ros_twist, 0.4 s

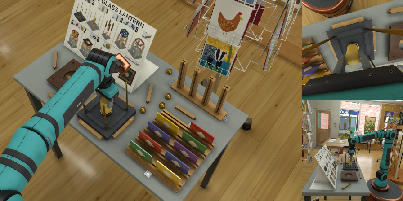R 561 155 95, 0 0 -100, 2 100 0, 39. Camera 78 -397 1172, 46 32 -83, 62 -78 4

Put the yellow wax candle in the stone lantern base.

twist: {linear: {x: 0.004, y: 0.005, z: -0.015}, angular: {x: 0.00, y: 0.00, z: 0.00}}
gripper: {position: 0.029}
